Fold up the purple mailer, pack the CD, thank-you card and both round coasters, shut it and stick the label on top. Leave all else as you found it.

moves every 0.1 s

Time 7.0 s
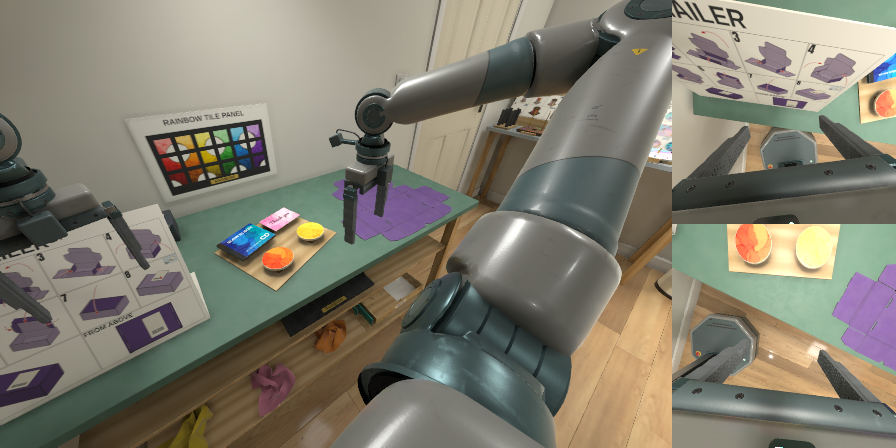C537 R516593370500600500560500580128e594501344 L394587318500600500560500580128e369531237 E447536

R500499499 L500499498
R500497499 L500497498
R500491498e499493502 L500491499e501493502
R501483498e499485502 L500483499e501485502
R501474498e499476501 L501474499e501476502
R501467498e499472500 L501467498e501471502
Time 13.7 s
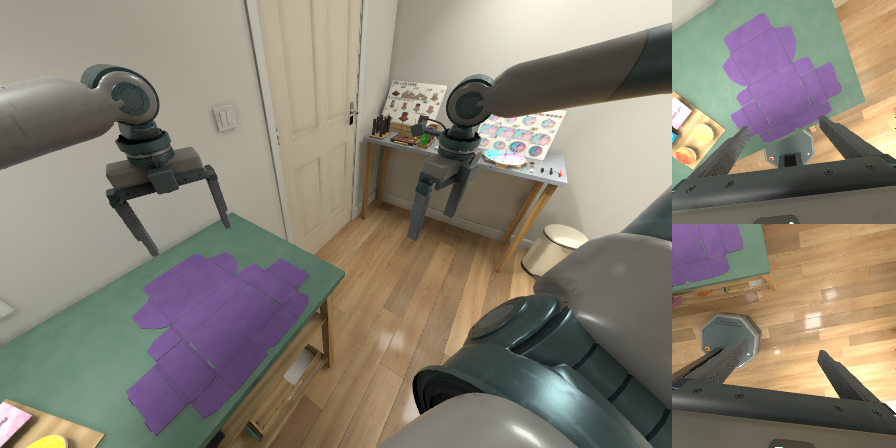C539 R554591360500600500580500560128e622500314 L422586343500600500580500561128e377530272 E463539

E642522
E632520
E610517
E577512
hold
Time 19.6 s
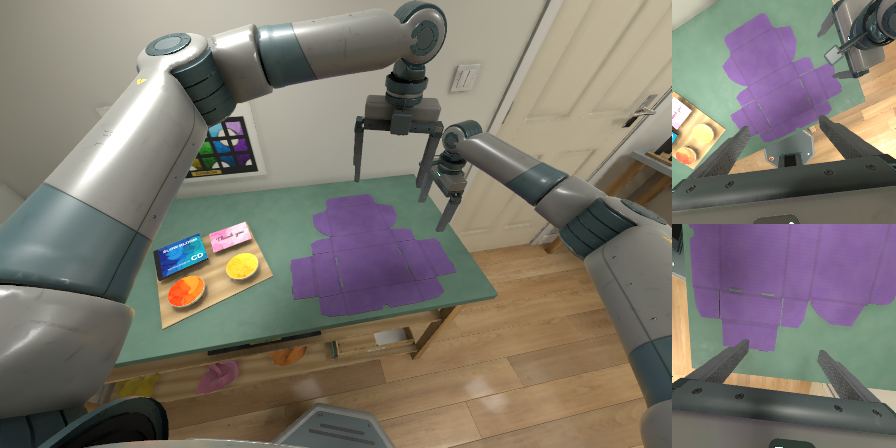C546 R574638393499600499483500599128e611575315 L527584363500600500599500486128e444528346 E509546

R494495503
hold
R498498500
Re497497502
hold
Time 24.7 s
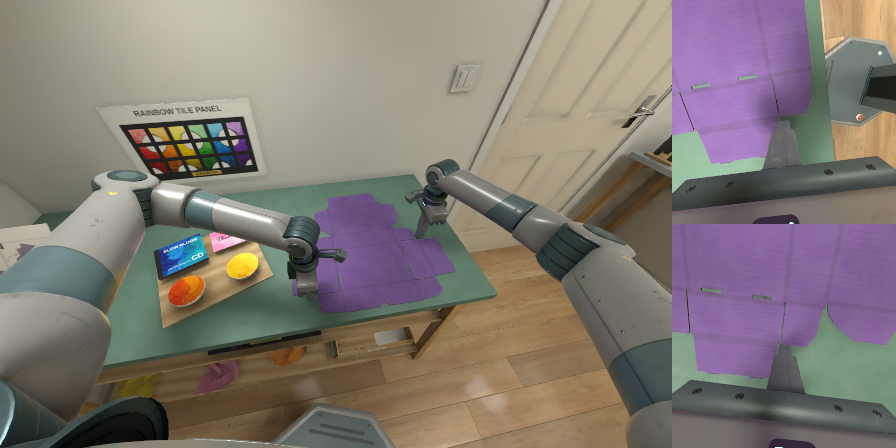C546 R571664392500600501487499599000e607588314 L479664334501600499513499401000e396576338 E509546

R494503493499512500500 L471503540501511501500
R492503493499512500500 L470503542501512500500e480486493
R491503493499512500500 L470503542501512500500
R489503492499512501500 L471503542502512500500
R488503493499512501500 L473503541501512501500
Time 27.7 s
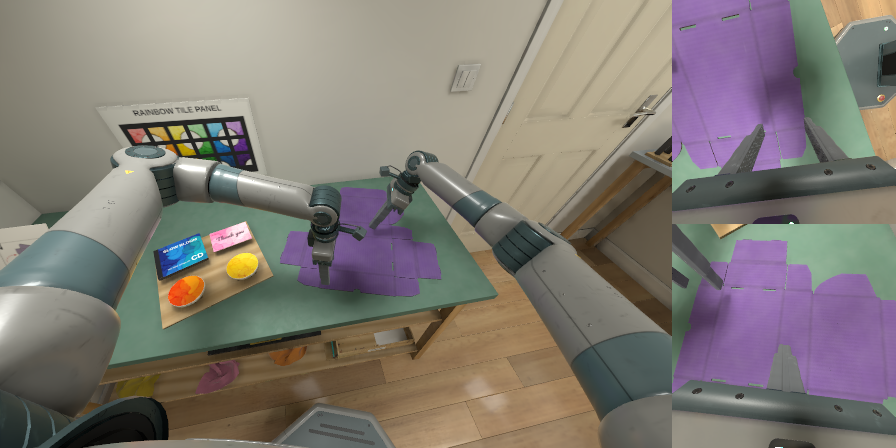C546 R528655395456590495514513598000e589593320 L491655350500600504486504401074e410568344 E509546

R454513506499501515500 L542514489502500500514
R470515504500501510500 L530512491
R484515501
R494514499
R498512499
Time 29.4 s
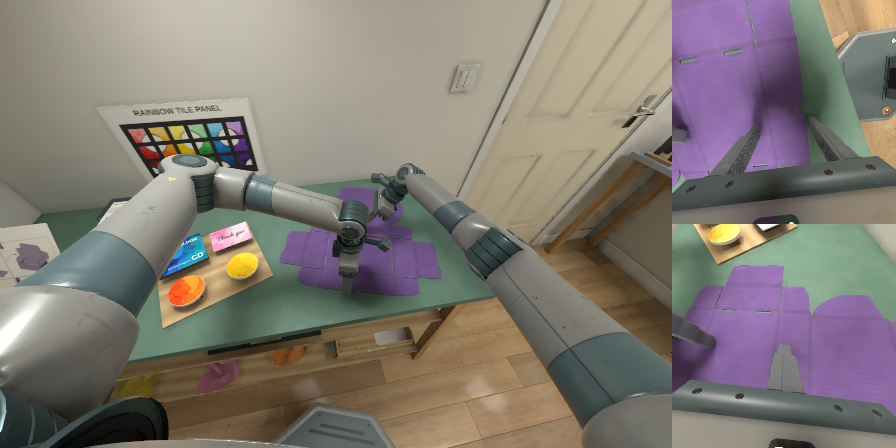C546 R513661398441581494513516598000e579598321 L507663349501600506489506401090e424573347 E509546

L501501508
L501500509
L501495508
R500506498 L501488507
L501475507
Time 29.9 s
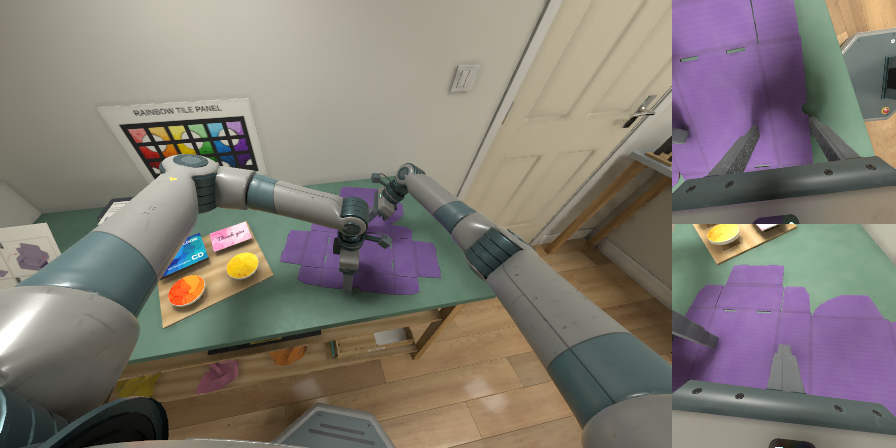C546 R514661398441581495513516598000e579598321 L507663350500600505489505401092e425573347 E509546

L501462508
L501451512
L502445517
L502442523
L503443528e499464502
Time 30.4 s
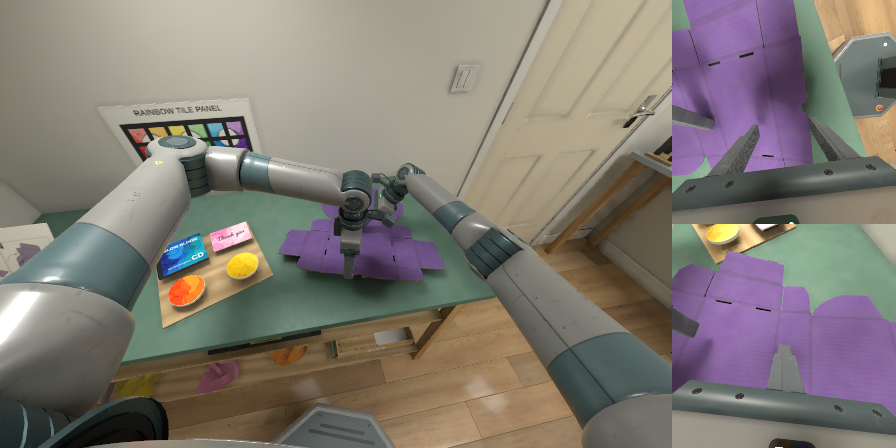C546 R514661398441581495513515598000e579598321 L507647353500600504489504401093e424563348 E509546

Re494499502 L503445534e501465502
L504448538e503466501
L504452543
L505455547
L506460551
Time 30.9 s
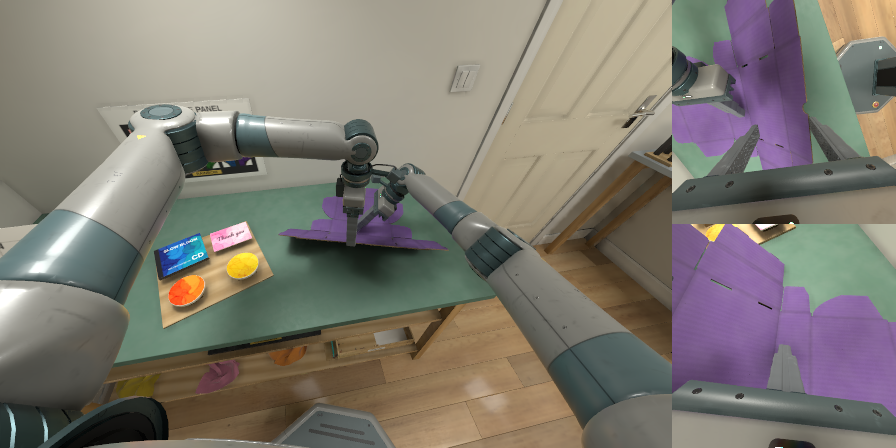C546 R514661399441581496513515598000e579598321 L509626365500600503488503401093e426550349 E509546

L506466554
L506471557
L506478553
L502493526
L498509493e493504500
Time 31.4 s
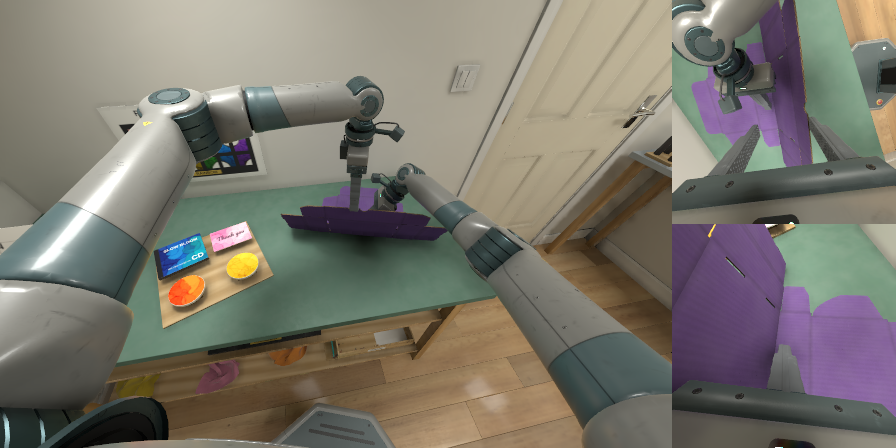C546 R514661399441581496514515598000e579598321 L511612385500600503488503401092e433545349 E509546

L495523466e480509499
L494532455e479512499
L494540454
L494546456
L495549459
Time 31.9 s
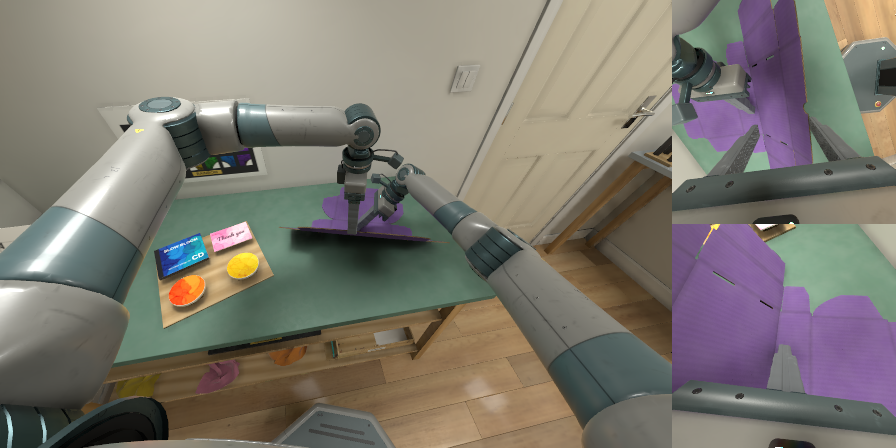C546 R514662399441581496514515598000e579598321 L509621371501600504489504401093e426549349 E509546

L495550462
L496547468
L497541473
L497531475
L497521475
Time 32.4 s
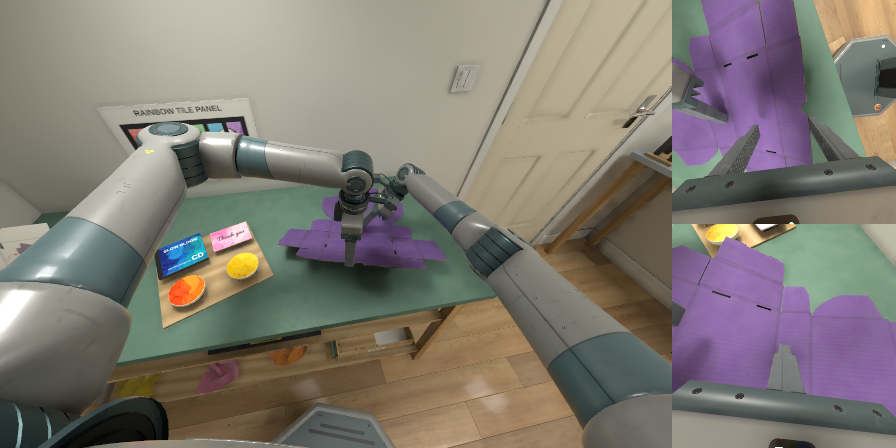C546 R514662398441581495513515598000e579598321 L508639356501600505489505401091e424559349 E509546

L497511480
hold
L499502494
hold
hold
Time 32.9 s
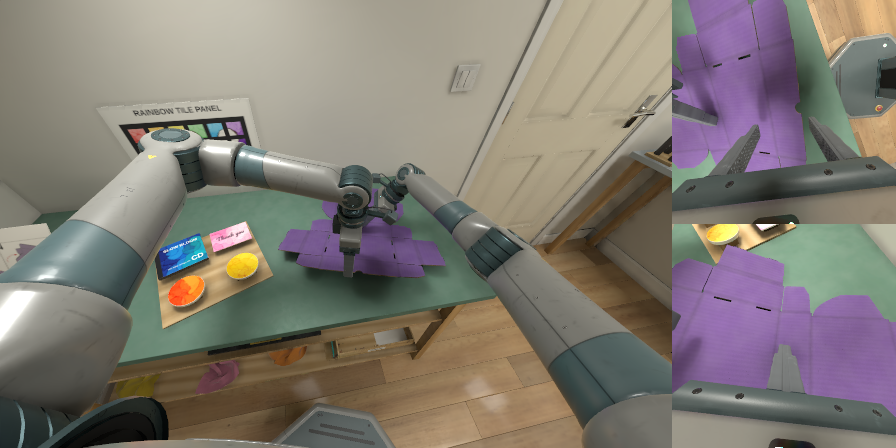C546 R514662398441581495513516598000e579598320 L507642351501600506489506401090e423561348 E509546

hold
hold
hold
L500492484503494499500e501495500
Re493500502 L500486469505487498469e501492501
L500486463507481496500
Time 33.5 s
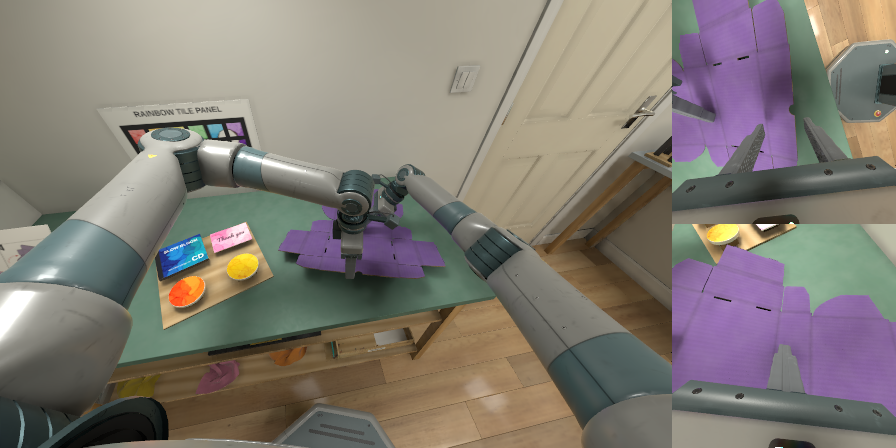C546 R514662398441581495513516598000e579598320 L507641347501600508494508401073e423561348 E509546

L500492466508478495484
L501497472508476495500
L502499475507476495497
L502500475507476495500
L502501476507476494500
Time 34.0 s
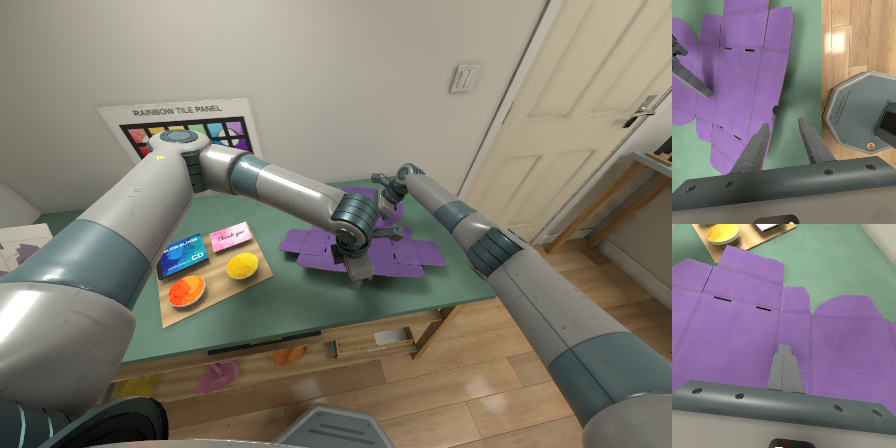C546 R514662398441581495513516598000e579598321 L508639335503598521529519406054e426562349 E509546

L502504478507476493500
L502508483507476493500
L503513487507476492500
L505517492507476491500
L505520494508476490500
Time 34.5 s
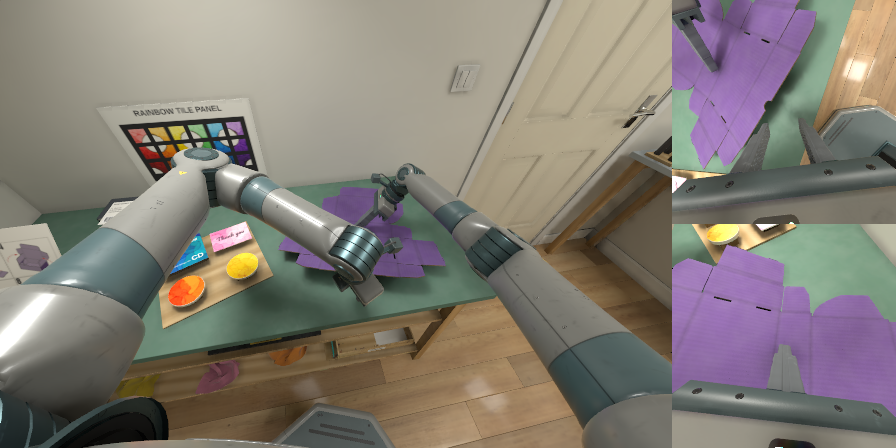C546 R514662398441581495513516598000e579598321 L509643329505595532560523423054e432570348 E509546

L506521496508477490505
L506521496508477490500e513534493
L505521497507477490505e511533492
L505520499507477489500e509532491
L504518502507478489500
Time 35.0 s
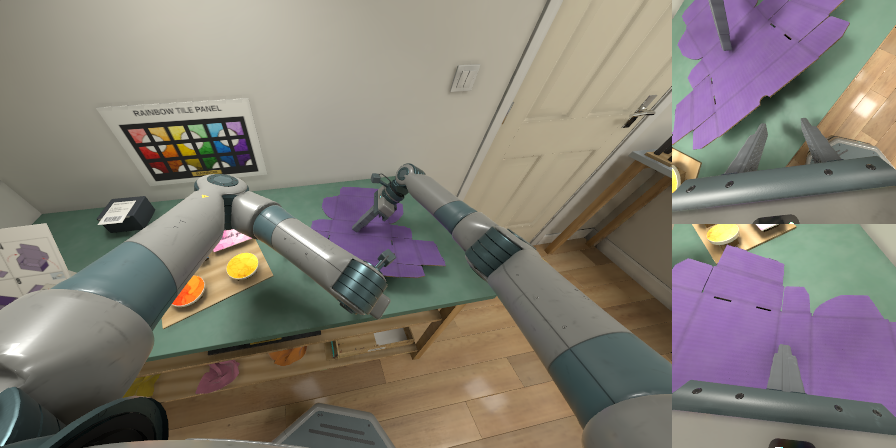C546 R514662398441581495513516598000e579598321 L511652328506590543584519449062e437584345 E509546

L503515507507478488500
L503513512507479487500
L502512515507479486500
L502512518507479486500
L502516521506481488500
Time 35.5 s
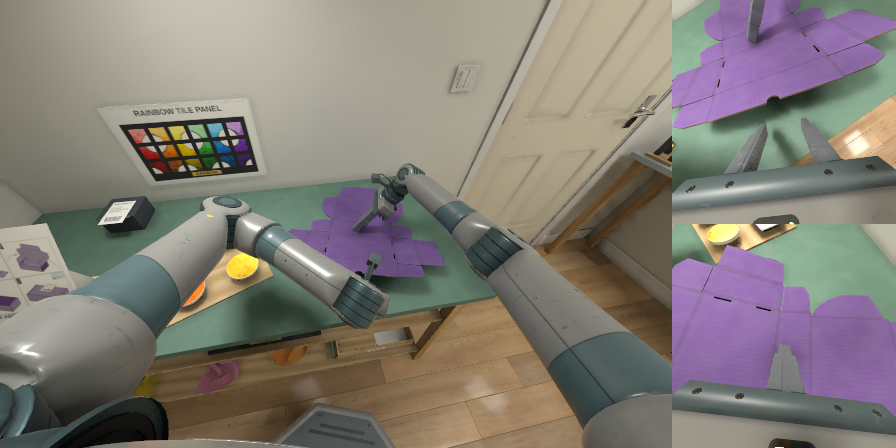C546 R514662398441581495513516598000e579598321 L512657334507585553597507477062e436595341 E509546

R501503495 L502519523505484490500e491518492
R504489490497499499500 L502516519504490493500
R508473483496498499500
R510463473496498500500 L501503503501498498500
R510462463496498500500
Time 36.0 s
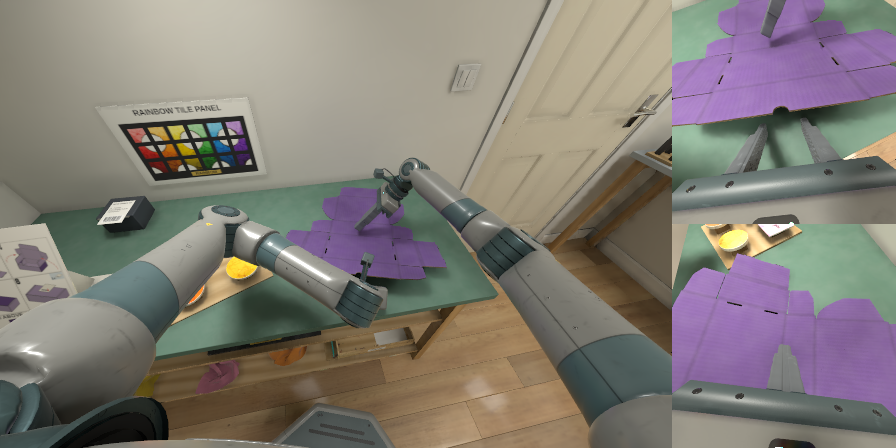C546 R516654393442581492512519597000e585597319 L513662339507582557599500488062e434600339 E509546

R509473452496498500500
R507483445496499500500 L500499499
R505497447496499500500e536515476
R504507454
R502518467
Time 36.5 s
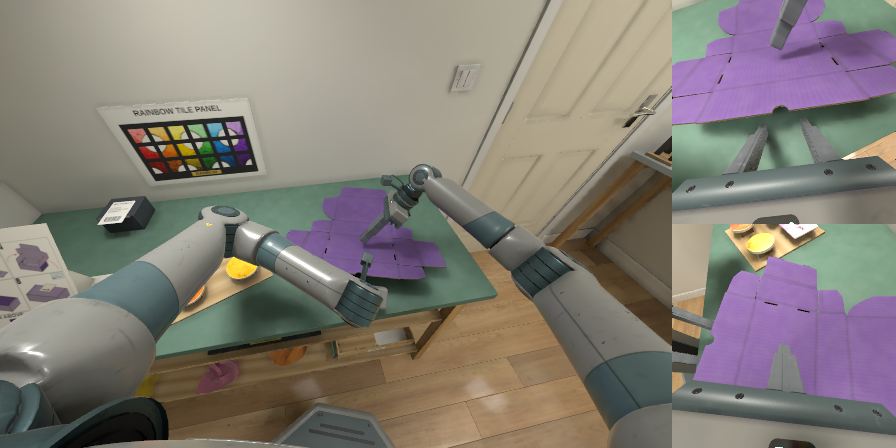C546 R518650376443581488511522597000e601602311 L513662339507582557599500489062e433600339 E509546

R500523479
R499526488
R499525493
R499524496
R500520497
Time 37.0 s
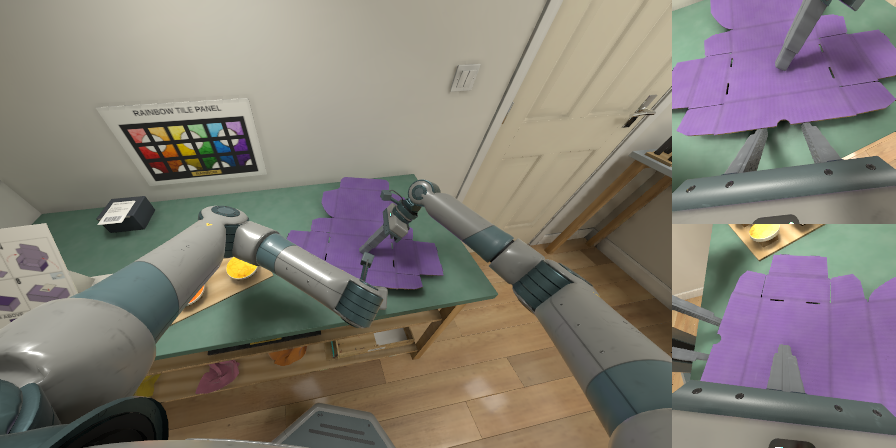C546 R518659371442580487511523597000e602607307 L513662339507582557599500489062e433600339 E509546

R500516498
hold
hold
hold
hold
L501490506
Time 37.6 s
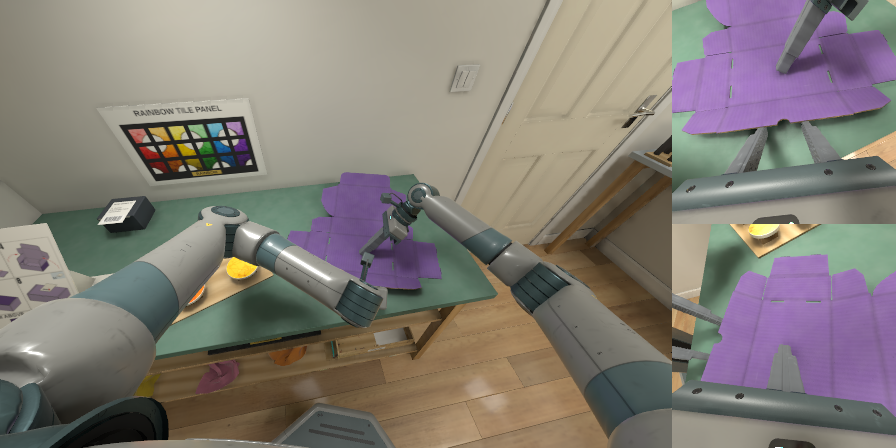C546 R518662371442580487510523597000e602608307 L513662340507582556599500489062e433600339 E509546

L501482513
L502477520500500500500
L503479525499500500500
L503483529497500500500e493478508
L503488532496500500500e490478508
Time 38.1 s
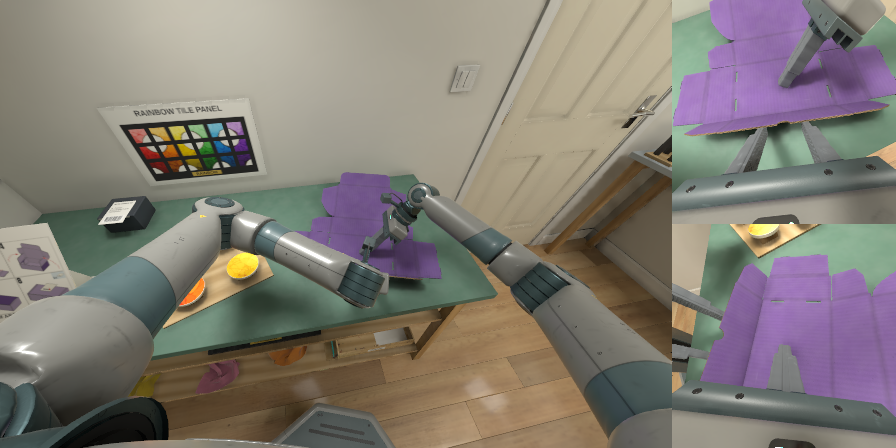C546 R519662371442580487511523597000e602608307 L514656346506583555599500488063e432595342 E509546

L503494535497500500500
L503499534498500500500
L503506533
L503510529
L500505513497500500500
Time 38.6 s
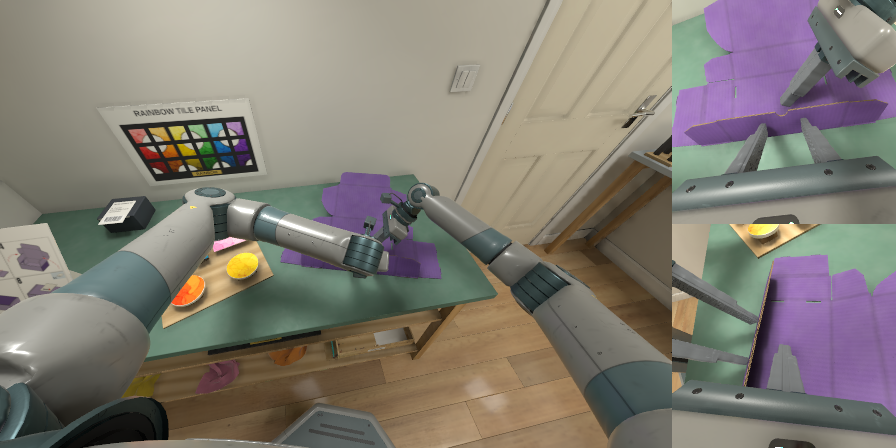C546 R518662371442580487511523597000e602608307 L515656358506585552599500488062e429590343 E509546

L498496495495499501500
L496490480493500501500e500493502
L496490471492500501500
L495495467
L495499467
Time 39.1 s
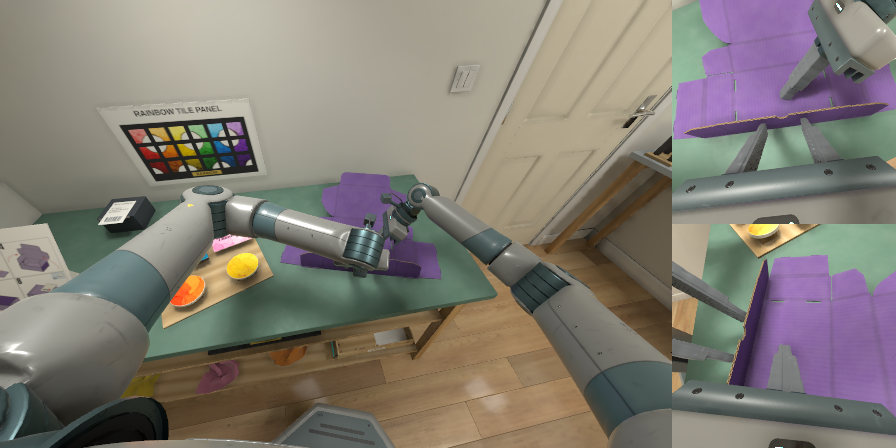C546 R518662371442580487511523597000e602608307 L514654352505589545599500488062e429589344 E509546

L496501475
L498501485
hold
hold
hold
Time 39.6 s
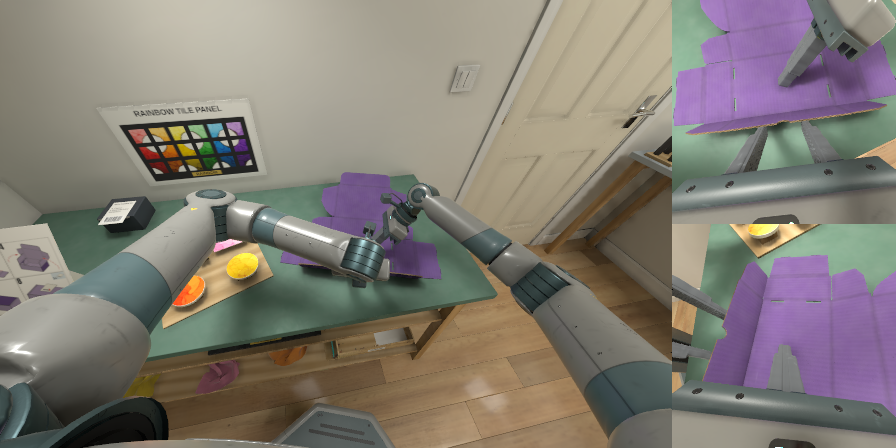C546 R518662371442580487511523597000e602608307 L514654346505590544599500488062e430591343 E509546

hold
hold
R509488499504500499500 L496492497501500500500
R519471501508501499500 L493484494503500500507
R534460505512501499500 L491477492505500500500e498489504
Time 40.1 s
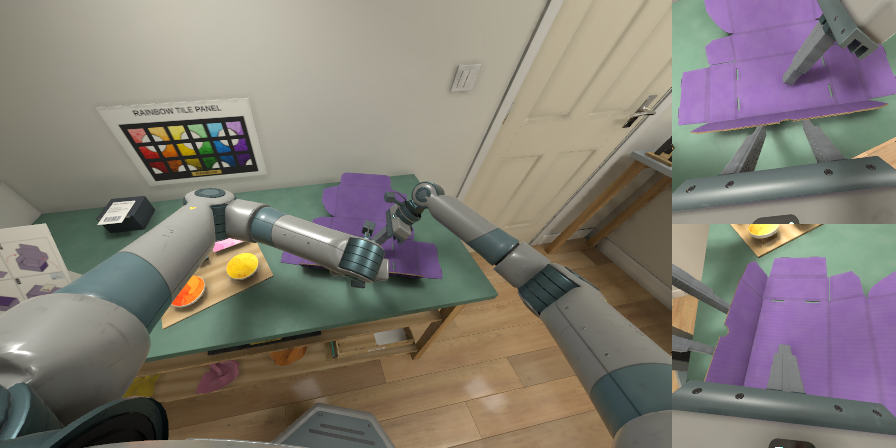C546 R521660370442581490511520597000e605608305 L513653345505589545599500488068e430590342 E509546

R543458509514501500500 L491474490506500499507e499488504
R552469513515500501500 L490475491507500499500e499487504
R558478518516500502500 L489478495507500500505e498483506
R561483521516500502500 L487484504506500500500e493484504
R562486522517500502500 L485492513506500500505e486485503
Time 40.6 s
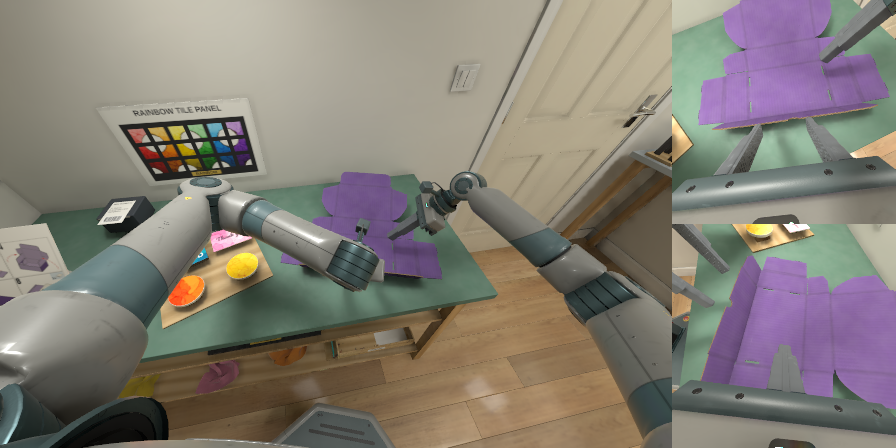C546 R543647378441580509512498599000e620603297 L508643344506585553599500488085e429585345 E509546

R561488525517500502500 L484497518506500499500e480491500
R560491528517500502500 L485501521506500499505
R557495534517499502500 L489506522506500499500
R554499539518499501500 L495511522506500499500
R549503544517500502500 L499515521506500500500
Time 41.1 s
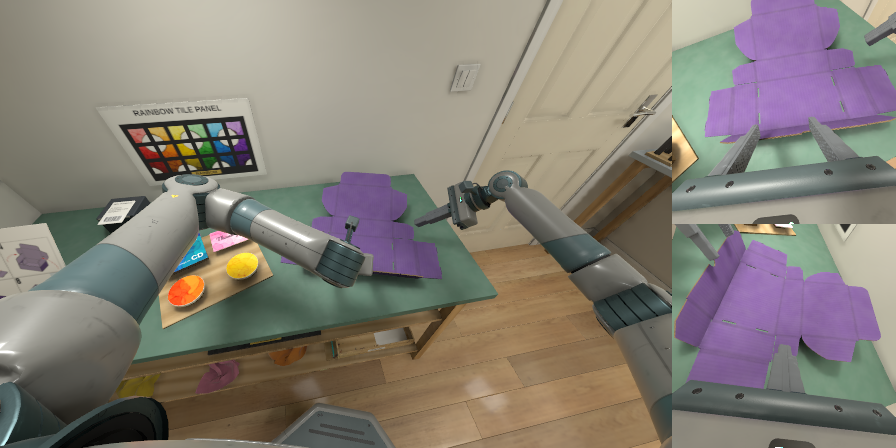C546 R566644391438574526511475596000e628601291 L504645352507580559599500488090e422583344 E509546

R543507547516501502500 L501517521505500499500
R531513552513503504500e477502520 L501518520504500499500
R520518556511505505500 L501518519504500499500
R511520555509506506500 L501517517
R507520551507506506500 L501517515e499505498
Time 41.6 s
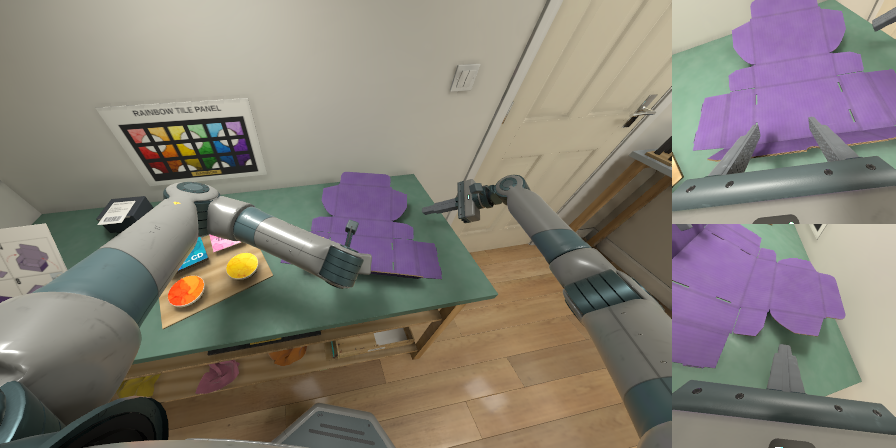C546 R577650412434564540517461591000e619602298 L505652360507577564599500489090e421587343 E509546

R499519545506505505500 L501516514501500500500e499504499
R480519537504504503500 L501517515501500500500e500503499
R464518530 L501517514
R461514521 L501517511
R467511515 L500516507
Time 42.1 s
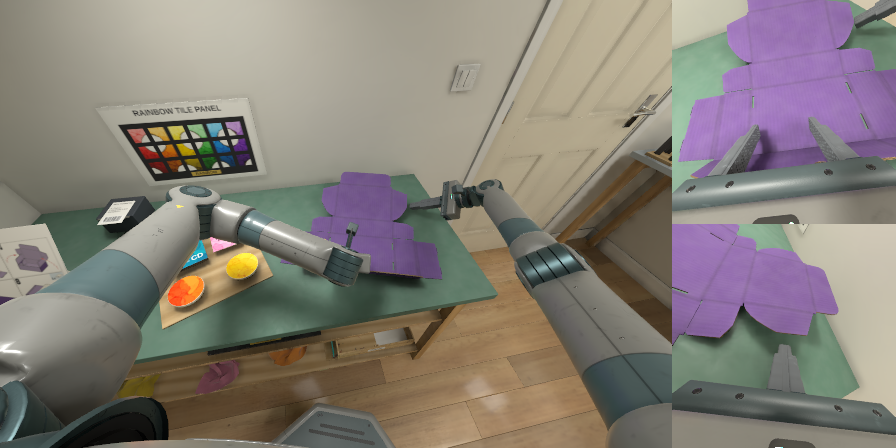C546 R569658425433560544522458588000e601600311 L506659365507576564599501489090e421589342 E509546

R475508510 L500515504
R480506507 L500513502
R486503504 L500509500
R491502501 L499508500500500500500
hold
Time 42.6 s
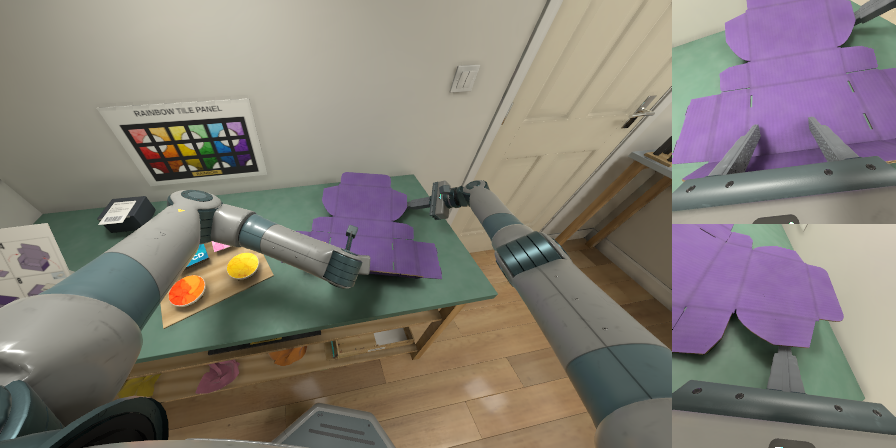C546 R563660429434560545522458588000e592597317 L506662367508575565599500488090e421591342 E509546

hold
hold
hold
R500490498501501500500
R499482497502503500500
R498475495503504500500
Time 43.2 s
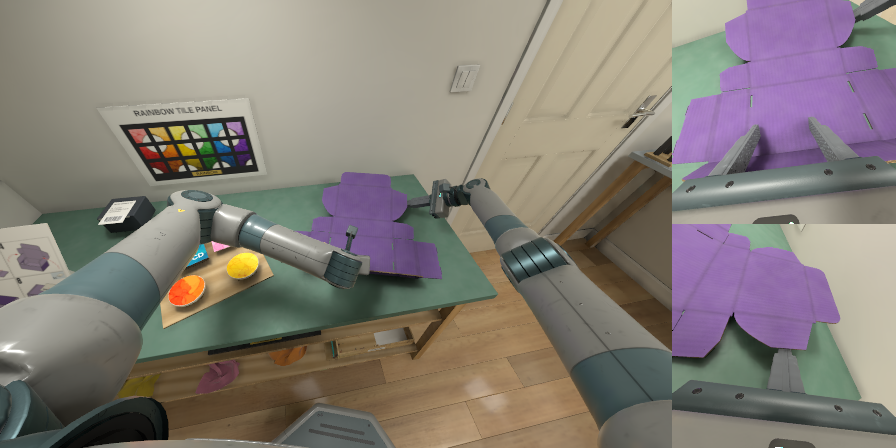C546 R563658429434560546523457588000e595599315 L506661367508575565599500489090e421591342 E509546

R497471492504504500500
R494465489e534507478
R494472490e524502486
R496496496
R499522504
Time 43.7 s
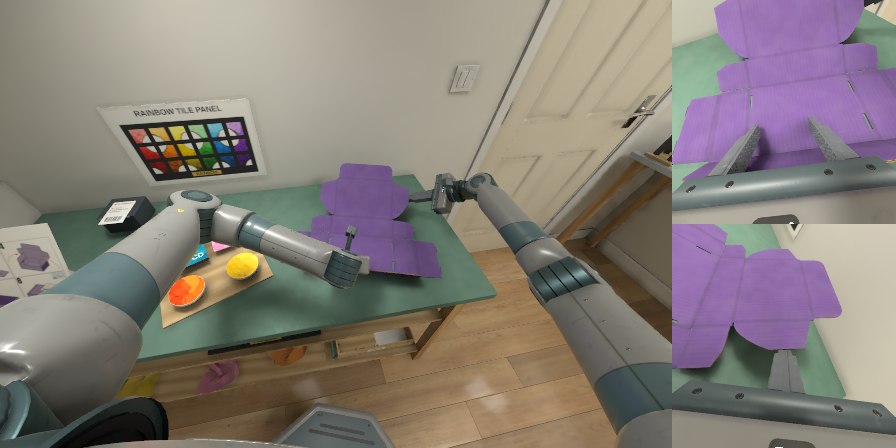C546 R562649426437558551526454585000e607604307 L506661367507575566599500489090e420591342 E509546

R501537508
R498536508
R491524506
R483512504500499499500
R475505502501497498500
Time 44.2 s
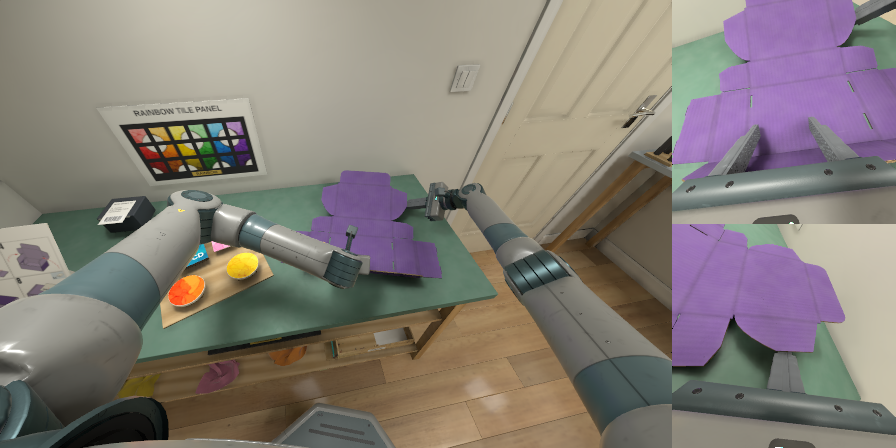C546 R560659429436558550526454585000e598604311 L506661367507575565599500489090e421591342 E509546

R470501500502493496500
R469499499503489495500
R471492496500488495500
R479481491493490497500
R486470484485494499500
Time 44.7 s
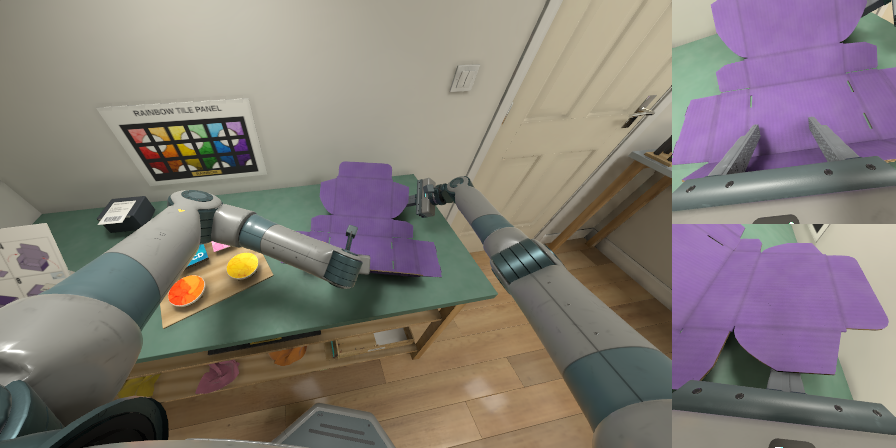C546 R549657427432562541512455588000e591601316 L506661367507575566599500489090e421591342 E509546

R491464477480498500500
R493462470479500501500
R494464465480500501500e523486496
R494468461482500501500e526490493
R493471459483500501500
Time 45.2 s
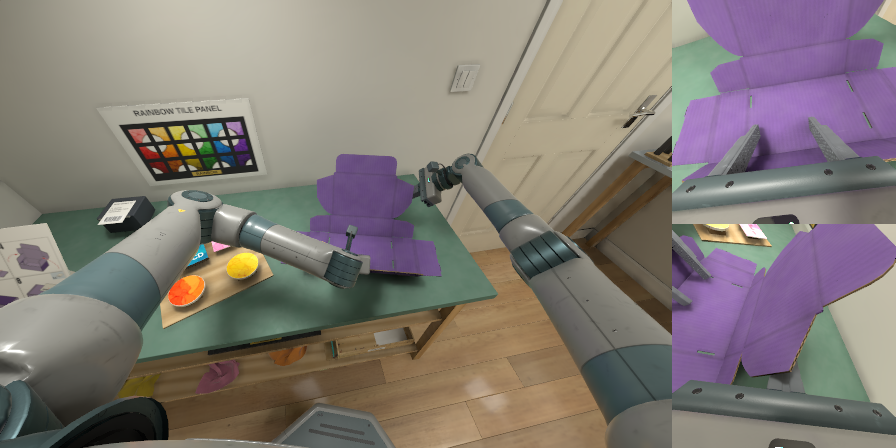C546 R546644416431569523512479597000e599595315 L506661367507575566599500490090e421591342 E509546

R493473457484500501500
R492476456486500501500
R492480454488500501500
R491485453490499501500
R491489452493499501500
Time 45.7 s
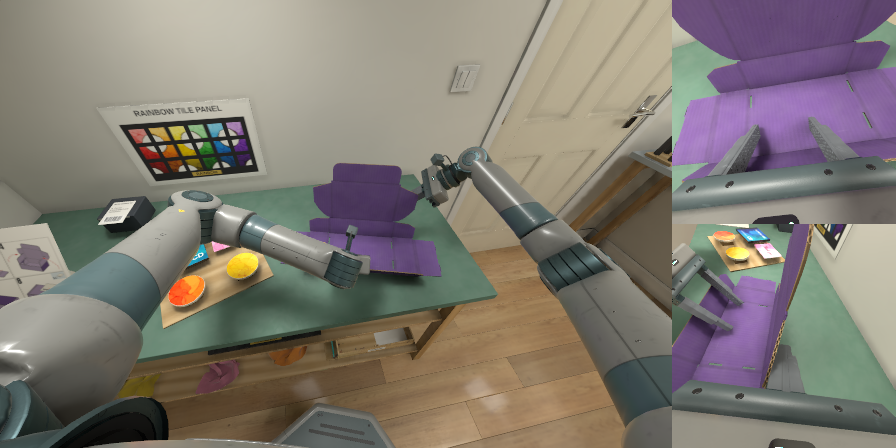C546 R543636398431571512512496599000e610596309 L506662367507575566599500490090e421591342 E509546

R490493452495499501500e527510476
R490498451
R489503450
R489508449
R488514449
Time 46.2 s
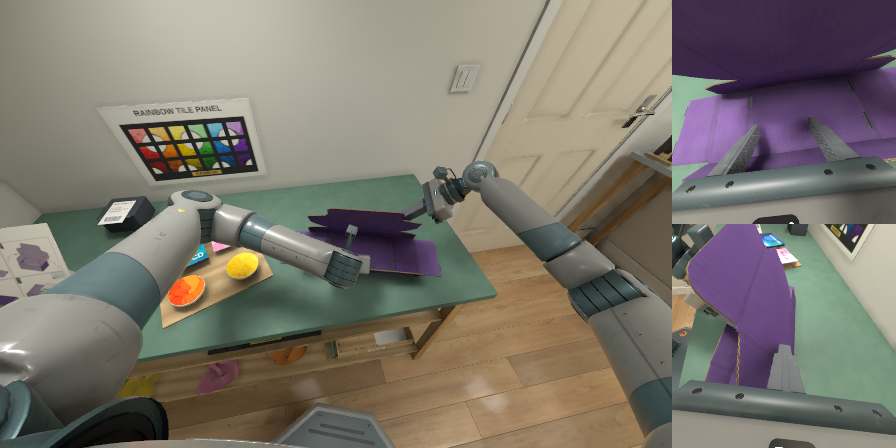C546 R540636380430571510512498599000e621601298 L506661367507575566599500490090e421591342 E509546

R489516454
R492513468
R497504489
R503491517
R508484538
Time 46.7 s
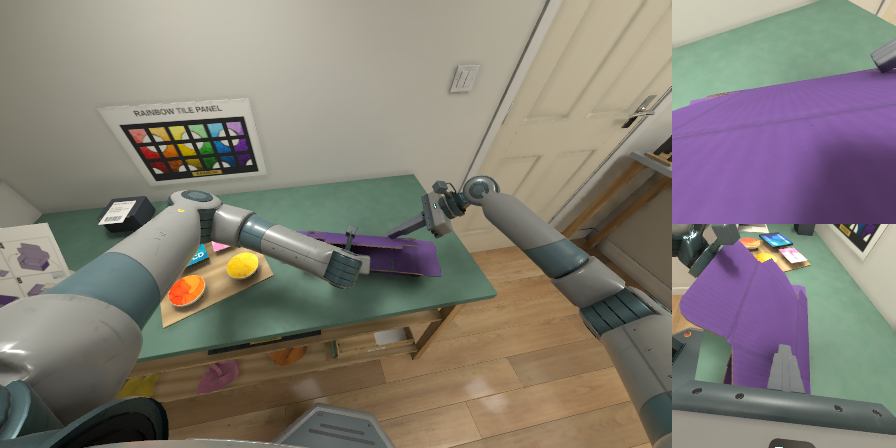C546 R538639372430571509512499599000e625605292 L506661368507575566599500489090e421591342 E509546

R511482554
R512487559
R512495559502500499500
R511502557504501499500
R511507556507501499500
